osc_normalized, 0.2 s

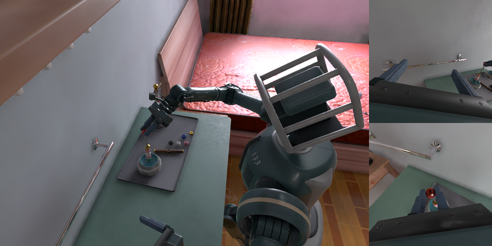R 569 -68 1023, 50 61 -61, 77 -64 -1, 24. L 367 394 1157, 98 -16 -14, -19 -97 -16, 110. Base. Camera 151 594 1769, 26 -69 -68, -94 -34 0

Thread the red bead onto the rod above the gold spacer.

[0.000, -0.001, -0.102, 0.000, 0.000, 0.000, 1.00, 0.000, 0.000, 0.000, 0.000, 0.000, 0.000, -1.00, 0.000, 0.000, 0.000]
